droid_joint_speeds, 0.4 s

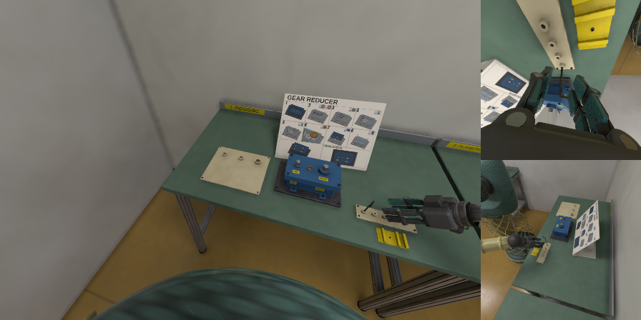R joints 90 94 76 125 106 42 144, 573 -402 94, 38 55 -75, -83 56 0, 40. Torso joints 685. Base. Camera 129 18 677, 68 16 -72, 24 -97 0

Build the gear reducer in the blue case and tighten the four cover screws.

[-0.07, -0.15, -0.11, -0.03, -0.17, -0.23, 0.13, 0.64, 0.000, 0.000, 0.000, 0.000]
